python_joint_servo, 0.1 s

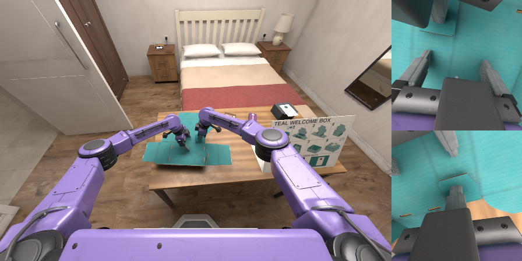R joints 77 6 75 46 -60 -75 -22, 606 -28 27, 1 15 -99, 99 -14 -1, 0. L joints 68 22 89 64 -68 -71 -34, 571 50 19, -1 -34 -94, -100 4 0, 93. Torso joints 786. Base. Head 0 52. Camera 123 0 716, 62 0 -79, 0 -100 0
right.servo_j([1.345, 0.098, 1.307, 0.798, -1.047, -1.302, -0.389])
right.gripper.move(0.000)
left.servo_j([1.193, 0.376, 1.549, 1.121, -1.191, -1.242, -0.596])
left.gripper.move(0.093)
torso.move(0.786)
base.move(0.000, 0.000, 0.000)
head.move(-0.001, 0.907)

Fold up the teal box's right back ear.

right.servo_j([1.362, 0.125, 1.313, 0.829, -1.037, -1.319, -0.484])
left.servo_j([1.179, 0.364, 1.547, 1.099, -1.196, -1.232, -0.613])
left.gripper.move(0.094)
head.move(0.001, 0.907)
